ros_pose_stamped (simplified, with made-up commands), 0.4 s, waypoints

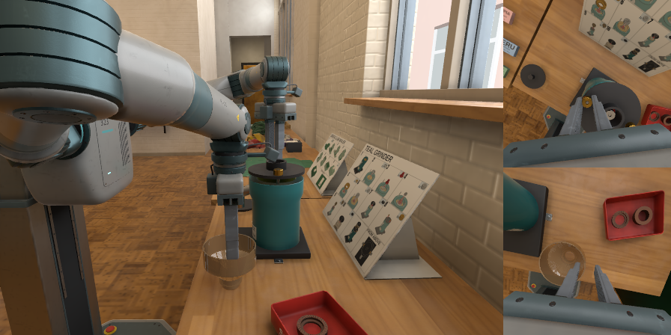R 461 -252 136, 0 0 -100, 7 -100 0, 35. L 571 74 253, 0 0 -100, 66 -76 0, 23. Base. Camera 508 -823 449, -1 97 -24, 100 0 -2
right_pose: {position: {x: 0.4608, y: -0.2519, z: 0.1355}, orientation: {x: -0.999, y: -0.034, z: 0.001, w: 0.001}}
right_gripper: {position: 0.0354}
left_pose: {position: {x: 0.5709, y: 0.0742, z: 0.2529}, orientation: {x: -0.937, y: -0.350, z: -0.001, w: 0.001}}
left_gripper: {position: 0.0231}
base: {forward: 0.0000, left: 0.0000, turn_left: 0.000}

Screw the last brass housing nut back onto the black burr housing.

right_pose: {position: {x: 0.4606, y: -0.2518, z: 0.1355}, orientation: {x: -1.000, y: -0.030, z: 0.000, w: 0.002}}
left_pose: {position: {x: 0.5704, y: 0.0736, z: 0.2531}, orientation: {x: -0.953, y: -0.304, z: 0.001, w: 0.001}}
left_gripper: {position: 0.0143}
base: {forward: -0.0001, left: 0.0003, turn_left: 0.000}
